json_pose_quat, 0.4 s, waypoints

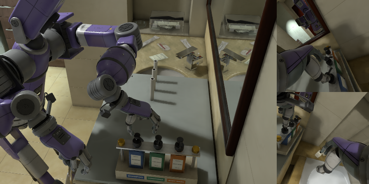R 441 -280 276, -1 1 -100, 100 0 -1, 50, tips 15 14 124, 24 79 125, 6 79 125, -10 40 66. L 544 -40 236, 10 5 -99, -84 -53 -11, 60, tips 15 -10 124, 23 -84 125, 6 -84 125, -10 -40 66. Base. Camera 826 -669 921, -34 72 -60, 90 43 0
{"right": {"position": [0.441, -0.280, 0.276], "rotation": [0.004, -0.706, -0.708, 0.000], "gripper": 0.050, "thumb": [0.015, 0.014, 0.124], "index": [0.024, 0.079, 0.125], "middle": [0.006, 0.079, 0.125], "ring": [-0.010, 0.040, 0.066]}, "left": {"position": [0.544, -0.040, 0.236], "rotation": [0.048, -0.874, 0.483, -0.031], "gripper": 0.060, "thumb": [0.015, -0.010, 0.124], "index": [0.023, -0.084, 0.125], "middle": [0.006, -0.084, 0.125], "ring": [-0.010, -0.040, 0.066]}, "base": [0.000, 0.000, 0.000]}

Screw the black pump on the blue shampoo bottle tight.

{"right": {"middle": [0.005, 0.080, 0.125], "ring": [-0.010, 0.040, 0.065]}, "left": {"position": [0.524, -0.044, 0.231], "rotation": [0.002, -0.876, 0.482, -0.002], "thumb": [0.015, -0.009, 0.124], "middle": [0.006, -0.085, 0.125]}}
